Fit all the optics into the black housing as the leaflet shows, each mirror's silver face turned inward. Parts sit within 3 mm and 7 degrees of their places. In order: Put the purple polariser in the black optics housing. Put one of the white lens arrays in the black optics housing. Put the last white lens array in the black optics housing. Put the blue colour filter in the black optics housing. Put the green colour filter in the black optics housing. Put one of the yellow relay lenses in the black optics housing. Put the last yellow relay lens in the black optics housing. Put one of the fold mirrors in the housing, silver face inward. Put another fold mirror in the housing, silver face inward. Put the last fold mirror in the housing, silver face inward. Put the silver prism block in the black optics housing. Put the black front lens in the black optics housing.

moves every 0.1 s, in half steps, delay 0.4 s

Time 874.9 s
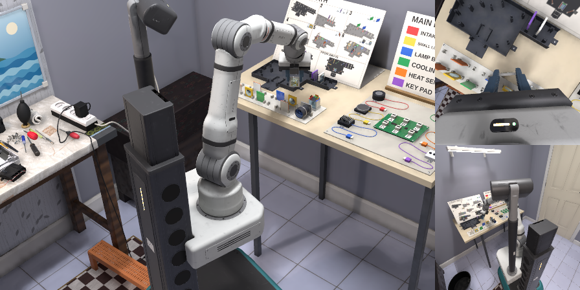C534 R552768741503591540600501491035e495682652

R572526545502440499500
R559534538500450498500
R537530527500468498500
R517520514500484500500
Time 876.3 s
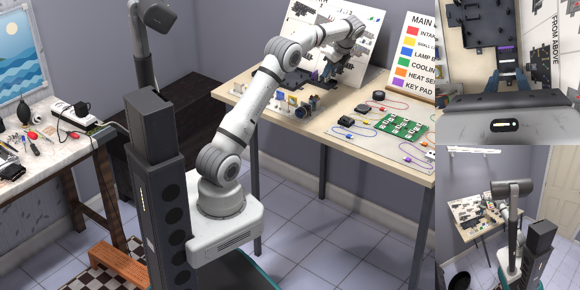C534 R583775759471591528569500572035e532712682

R500516502
R500520502
R500504502
hold
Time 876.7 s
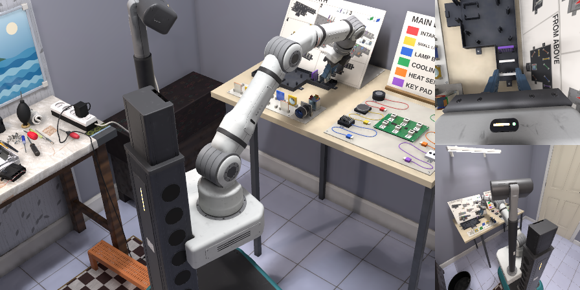C534 R583776759471591528569500572035e533713682

hold
hold
hold
hold
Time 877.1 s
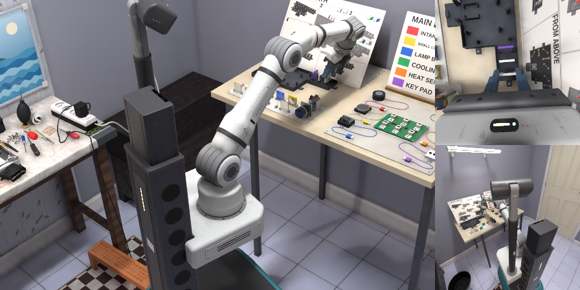C534 R584776759470591528569500572035e533713682

hold
R498498501
R500494502
R500496500
hold
R500506500
R500510500
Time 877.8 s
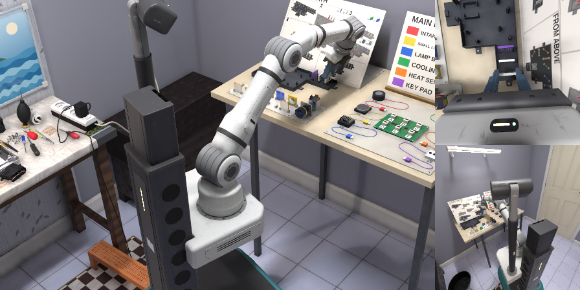C534 R583776759471591528569500572035e532713682

R500514500
R500514502
R498516501
R498516501
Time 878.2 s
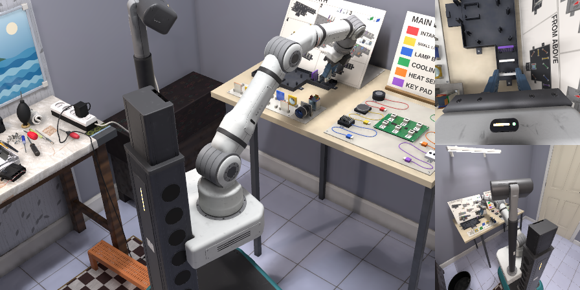C534 R584775759471591528569500572035e533713682

R498514501
R498514501
R498510501
R498506501
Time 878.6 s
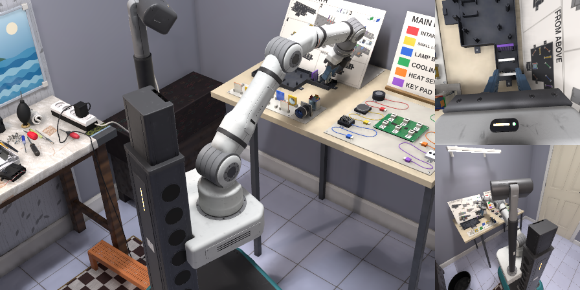C534 R584778759471591528569500572035e533713682

hold
hold
R500504502500500500510
R498504501500500500509
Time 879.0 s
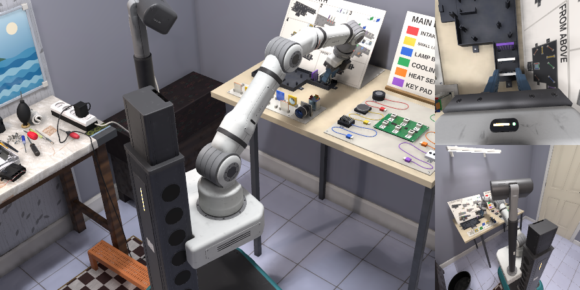C534 R584780759471591528569500572035e533713682

hold
hold
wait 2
R500498500
R500490500
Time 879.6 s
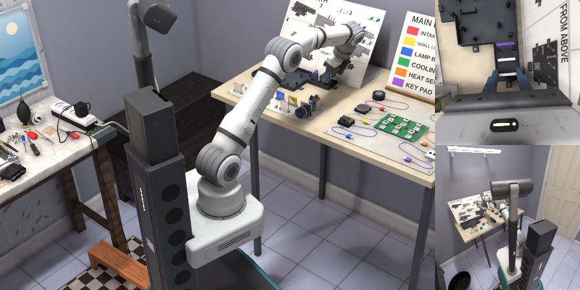C534 R584780759471591528569500572044e533713682

R500476502
R500458502
R492458498500506500500
R481470492500516500500
R464484486500530500500
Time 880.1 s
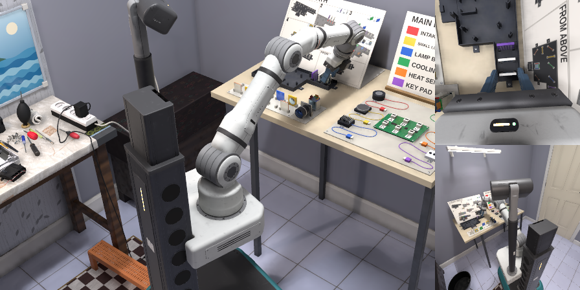C534 R584779759471591528569500572044e533713682

R450494476500546500500
R441498470500556500500
R438500467500560500500
R435502469500562500500
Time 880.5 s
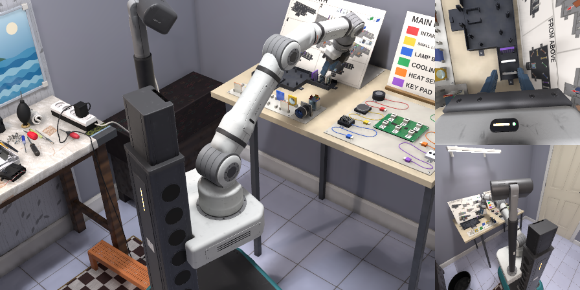C534 R582771758472591530573500568044e530709679

R433500468500562500500
R434500466500560502500
R436502467500560502500
R435502469500562500500
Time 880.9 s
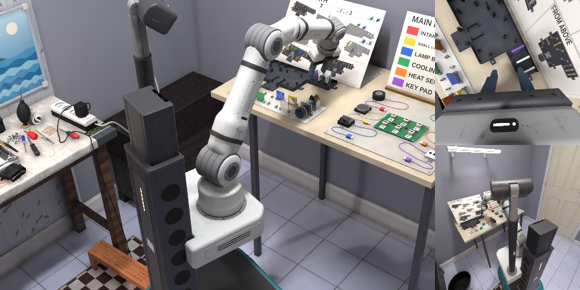C534 R568770751488591540596500529044e510690665

R433502468500562500500
R435502469502562500500
R439504470502560500500
R446510475500552500500
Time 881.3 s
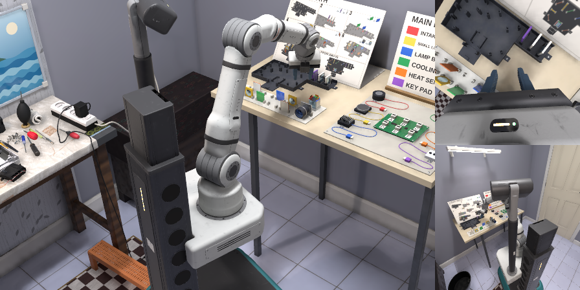C534 R556770745504591542599501490044e499683656

R459518482500538500500
R476522490500524500500
R489518495
R494512499500504502500
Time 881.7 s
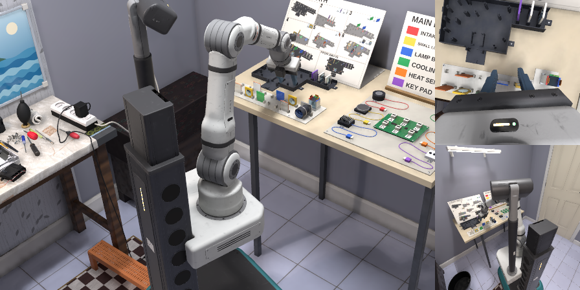C534 R542770738522590537585501447044e486679646

R498508501
hold
R500502502
hold
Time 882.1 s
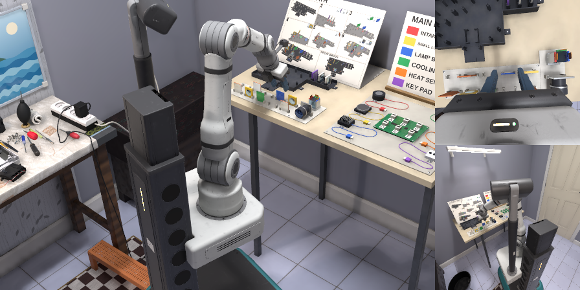C534 R537774735529590533573501432044e484679644

hold
R499512504
R497522503
R498528501
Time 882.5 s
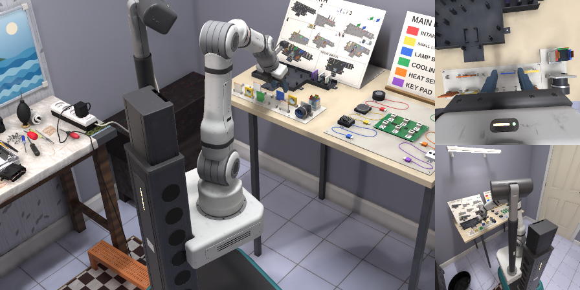C534 R536774735529590532572502431044e484679644

R498528501
R500522502
R500514502
hold
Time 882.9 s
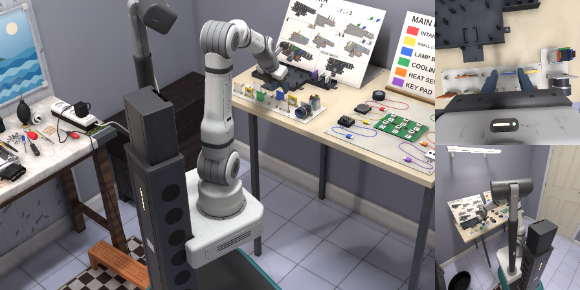C534 R536776735529590532572502431044e484679645

R498504501500500500486
hold
hold
hold
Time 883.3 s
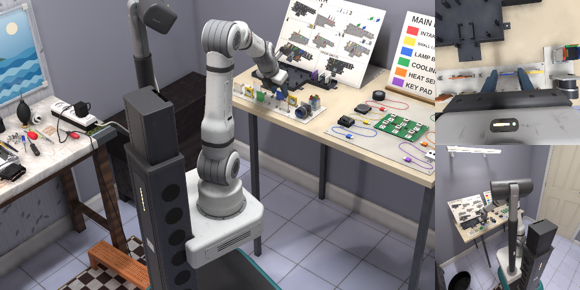C534 R537780735529590532572502431044e485679647

hold
hold
R497502503500500500494
R497496503
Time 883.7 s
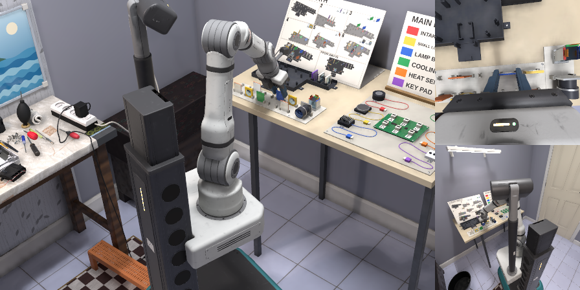C534 R537780735529590532572502431036e485679647

R497484503
R499464504
R501448506500498500500
R510452519500490500500
R522466538500482500500
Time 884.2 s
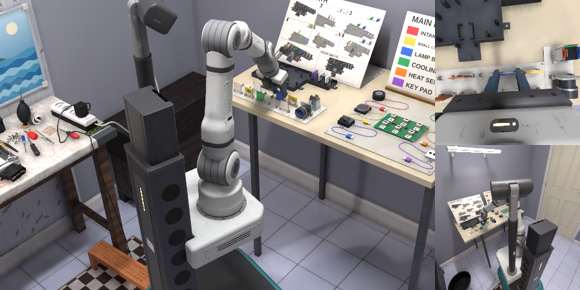C534 R537779735529590532572501431035e485679647

R537486562498470500500
R549498579498458500500
R557504591500454500500
R560504594502452499500
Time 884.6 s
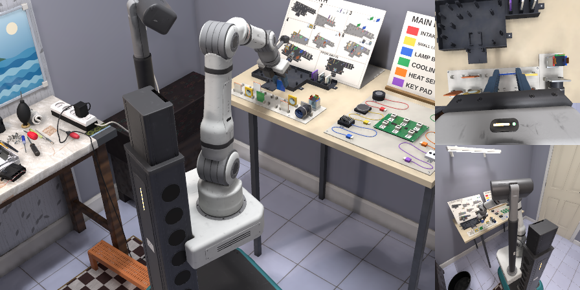C534 R538769738527590534576502435035e484679644

R560508596502450499500
R558516594500450498500
R552526584500456498500
R543534570502464499500
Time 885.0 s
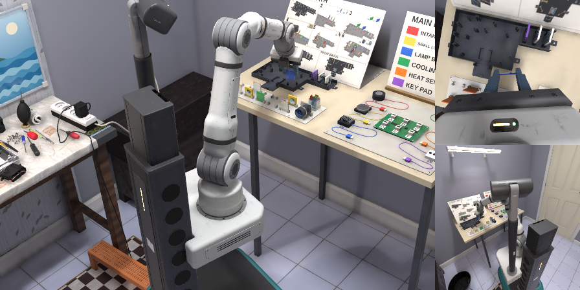C534 R549768755516591539592501460035e493683657

R528530546502476500500
R515520526500488500500
hold
R500504502500498498500
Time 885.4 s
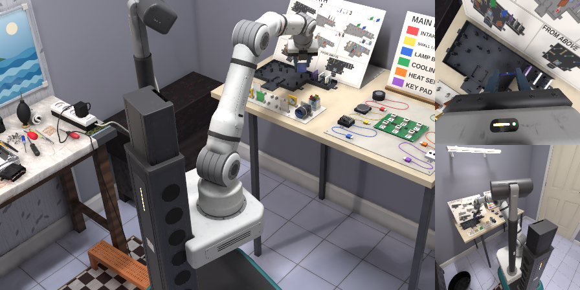C534 R562771773503590543600500494035e507693675

hold
hold
hold
hold
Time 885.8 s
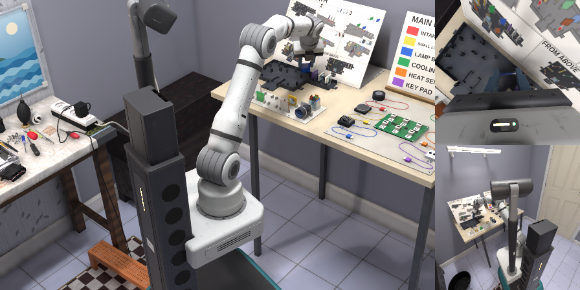C534 R565775778499590543600500503035e513700681

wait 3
R500504500
R500506500
R498510500
R498512500
R500514502
R500514502
R500514502
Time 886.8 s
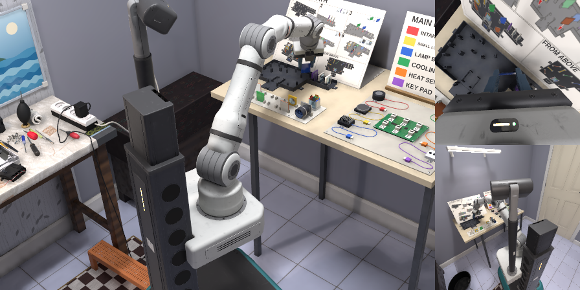C534 R565775777499590543600500503035e513700681

R498512501
R498514501
R498514501
R498512501500500502500
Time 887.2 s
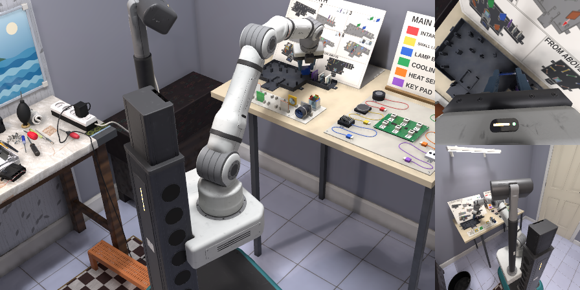C534 R565777777499590543600500503035e513700681

hold
hold
R500502502
hold
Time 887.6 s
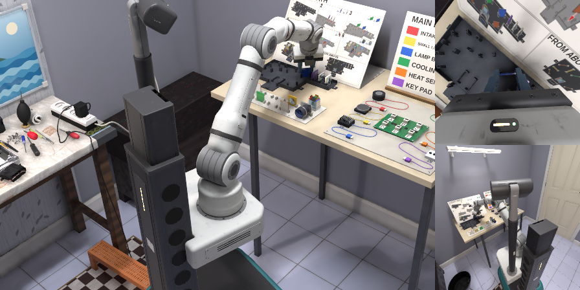C534 R565780777499590543600500503035e514700682

hold
hold
R498502501500500500510
R498502501500500500509
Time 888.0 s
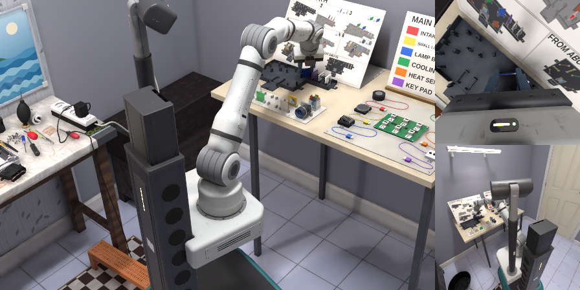C534 R565780777498590543600501503035e514700682

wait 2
R500502502
R500498502
R500490500
R498470500
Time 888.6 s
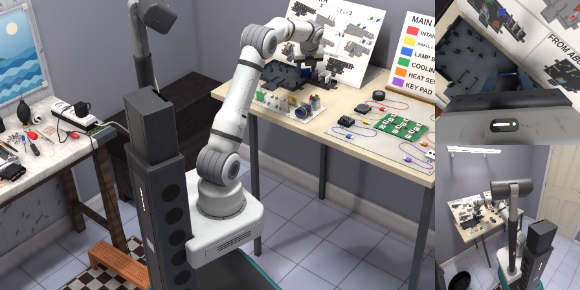C534 R565780777498590543600501503044e514700682

R496456499500502500500
R486462491500506500500
R474478480498512500500
R453488463498522500500
R436496446500530500500
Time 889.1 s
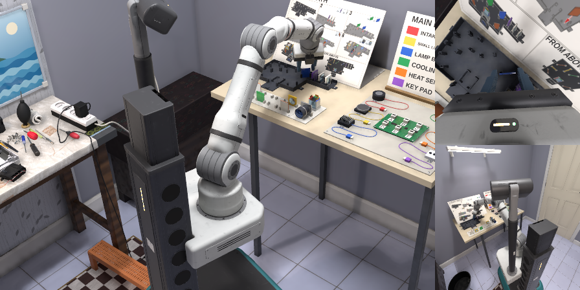C534 R565777777498590543600501503044e513700681

R429500436500534500500
R425502433498536500500
R425502435498536500500
R425502435498536500500
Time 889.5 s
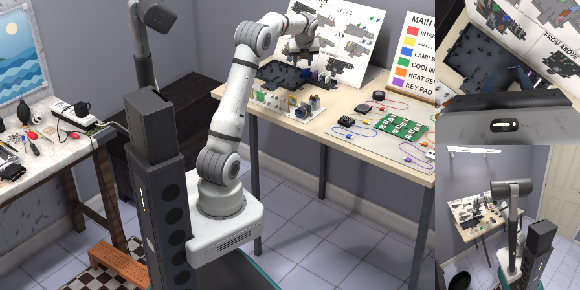C534 R559770772502590543600501493044e507694675

R425502433498536501500
R425502435498536501500
R427502436500536502500
R430506439500534502500
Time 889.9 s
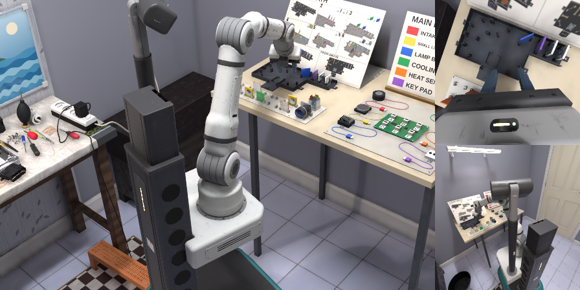C534 R543770758514590541594500467044e494684661

R443512452498528501500
R460520468498520500500
R479522485
R491516494500504502500
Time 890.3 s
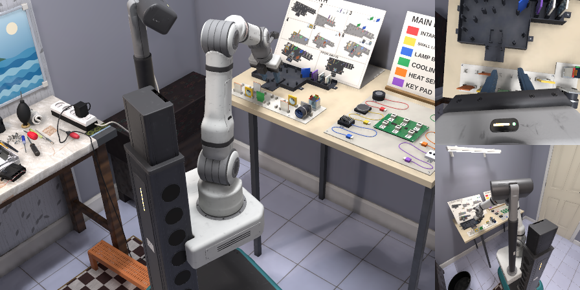C534 R527770744524590536582501443044e483679646

hold
R498506501
hold
hold
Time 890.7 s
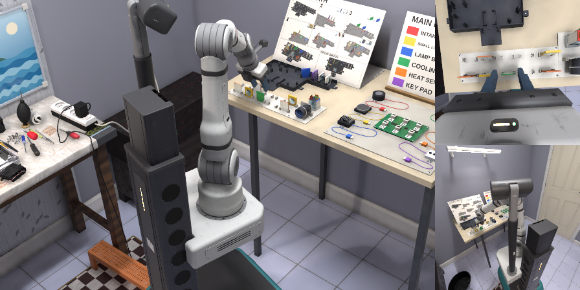C534 R518773736529590532573501432044e480678640

R500514502
R500524502
R500528502
R500524502
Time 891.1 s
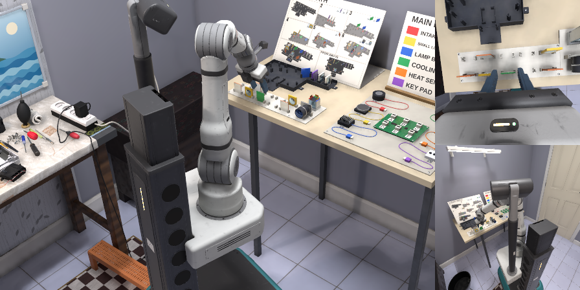C534 R518774736528591531572501431044e480678641

R498520501
R498516501
hold
hold
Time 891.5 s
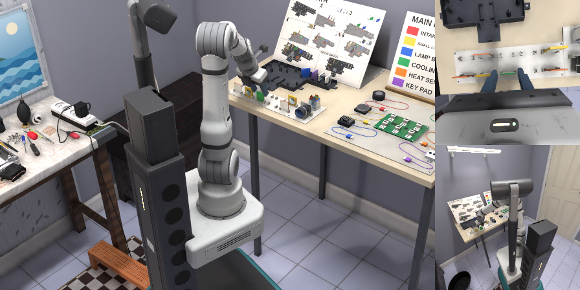C534 R518778736528591531572501431044e480678642

R500502502500500500486
hold
hold
hold
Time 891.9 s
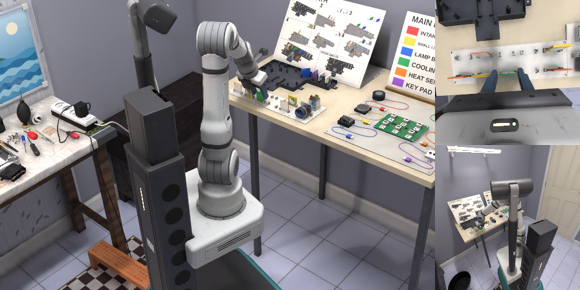C534 R518781736528591531572501431044e481679644

R497502503
R497494503500500500494
R500484502
R500464502
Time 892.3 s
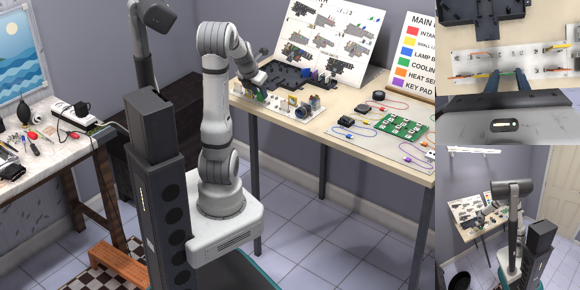C534 R518781736528591531572502431035e481679644

R501448504
R507444516498494500500
R517456533498486500500
R531478554500478500500
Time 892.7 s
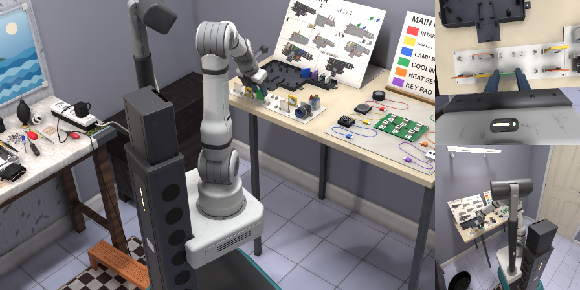C534 R518778736528591531572502431035e481678643

R542494569500474500500
R546500578500470498500
R547502581500466498500
R549504581502466499500
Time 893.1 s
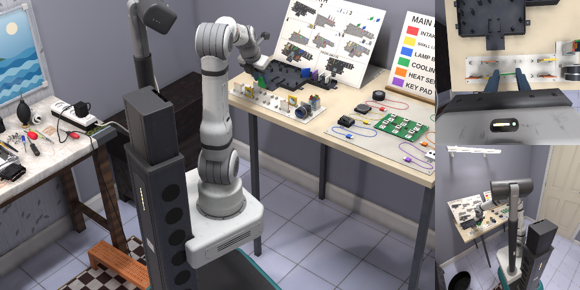C534 R521767741526591533577501436035e480678641

R549504581502466500500
R547504581500466500500
R547504581500466498500
R549514583500468498500
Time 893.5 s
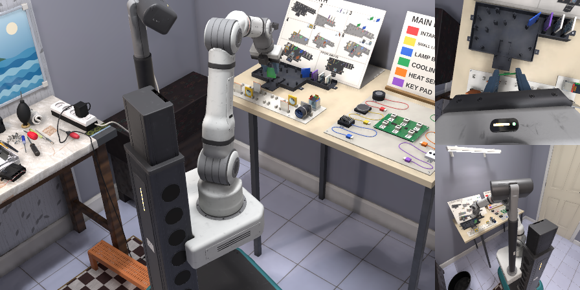C534 R531766757518591538590501456035e487681654

R547522581502468500500
R543536572502470500500
R536542560502476499500
R522534540500484498500
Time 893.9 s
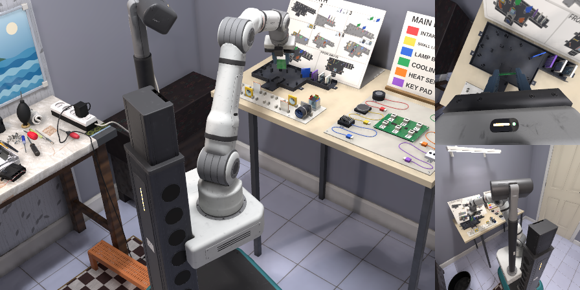C534 R542766774508591541598500480035e496688670

R512520521500492500500
R504508509
hold
R498502501
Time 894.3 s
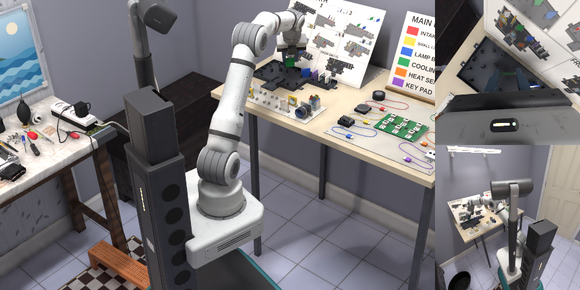C534 R551773788500591542600500500035e507699685

hold
hold
R500506500
R500508500
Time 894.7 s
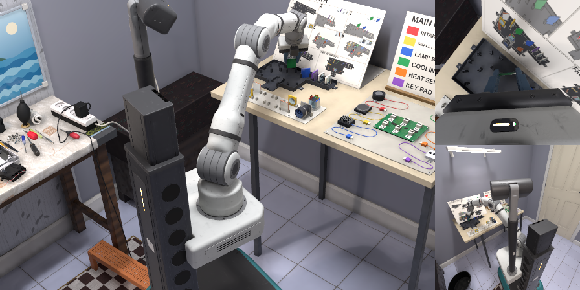C534 R552775790499591542600500502035e509703688

R498510500
R498514501
R498514501
R498516501
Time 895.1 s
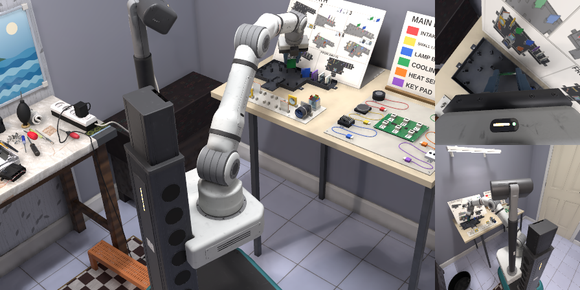C534 R552775789499591542600500502035e509702688

R498514501
R498514501
R498514501
R498512501
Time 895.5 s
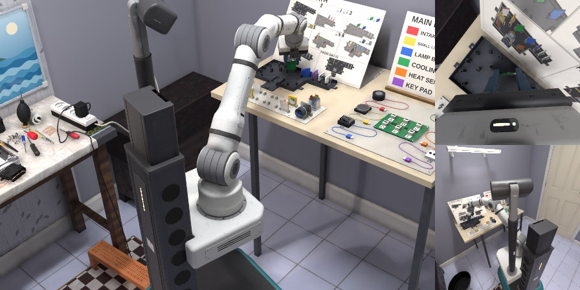C534 R552778789499591542600500502035e509703688

R498508501
hold
hold
R498506501500498500510
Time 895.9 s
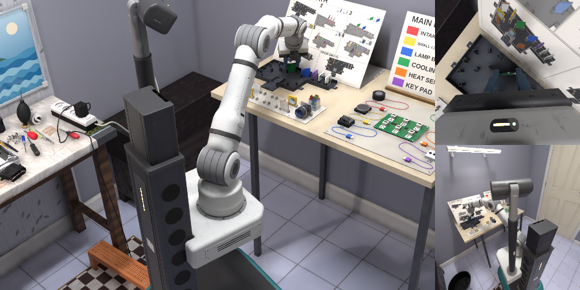C534 R552780789499591542600500502035e509703688

R498506501500498500509
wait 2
R500502502
hold
R500498502
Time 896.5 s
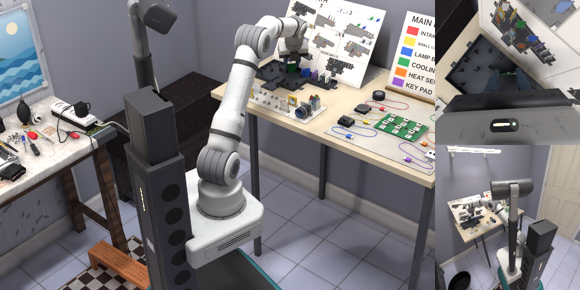C534 R552780789499590543600500503035e509703688

R500492502
R500480502
R500462500500502500500
R497456493500504500500
R496466474500510500500
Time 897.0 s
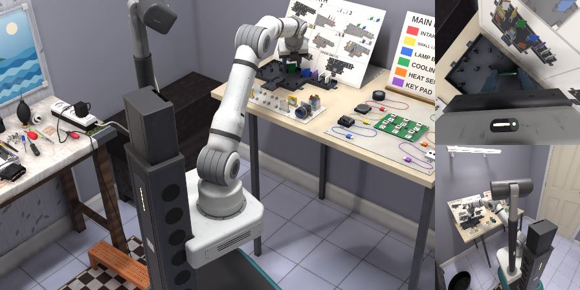C534 R552780789499591542600500503044e509703688

R495484452500518500500
R493492422500528500500
R491498404500534500500
R492500393498538500500
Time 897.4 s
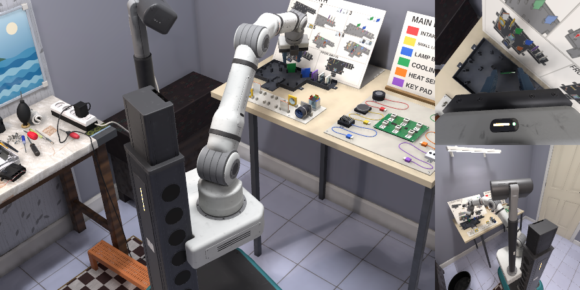C534 R552773788499590543600500501044e508701686

R491502389498540500500
R491502387500540500500
R491502387500540500500
R491504389498540500500
